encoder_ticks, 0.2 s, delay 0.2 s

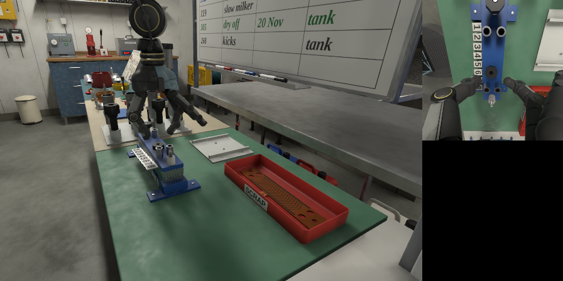R joints -4 56 -9 111 31 15 -21, 646 -28 143, 1 1 -100, 99 -17 1, 47, tips 0 -36 176, 30 125 157, 0 34 178, -30 124 157. Torso joints 748. Base. Camera 386 -614 380, 56 73 -40, 80 -60 1
2000,2682,1949,3314,2399,2219,1812,47,0,-36,176,30,125,157,0,34,178,-30,124,157,748,0,0,2048

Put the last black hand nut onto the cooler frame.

1999,2705,1955,3305,2396,2206,1809,48,0,-37,176,30,125,157,0,34,177,-30,123,157,748,0,0,2048
